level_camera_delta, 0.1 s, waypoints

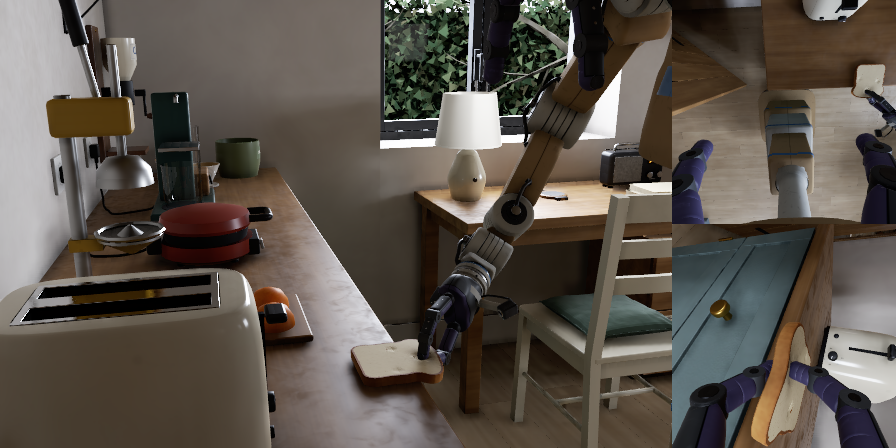R 119 403 797, -52 40 -76, -23 -92 -33, 6, tips 0 -12 145, 0 10 145. L 155 9 501, 0 100 0, -20 0 98, 126, tips 0 75 146, 0 -74 147. Camera 412, 0 25 97, 100 2 0

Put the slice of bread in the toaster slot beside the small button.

R497456495500500500496t500502500i500498499 L500500500500500500500
